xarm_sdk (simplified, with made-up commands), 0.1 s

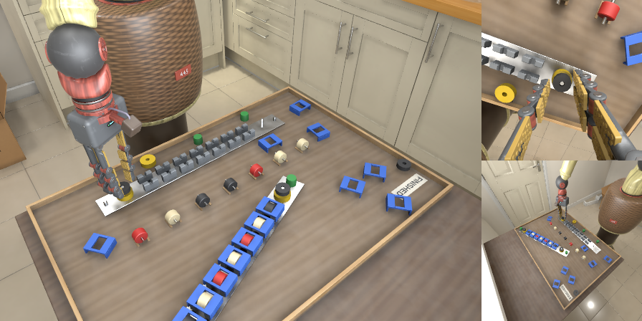R 403 -379 61, 0 1 -100, 17 -98 -1, 36. Base. Camera 940 -641 599, -48 57 -67, 78 63 -2
arm.set_servo_cartesian([403.2, -379.2, 60.9, -179.7, 0.1, 10.0])
arm.set_gripper_position(230)
base.move(0.0, 0.0, 0.0)

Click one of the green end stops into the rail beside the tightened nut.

arm.set_servo_cartesian([402.8, -366.0, 70.2, -179.6, 0.2, 9.2])
base.move(0.1, 0.0, 0.0)
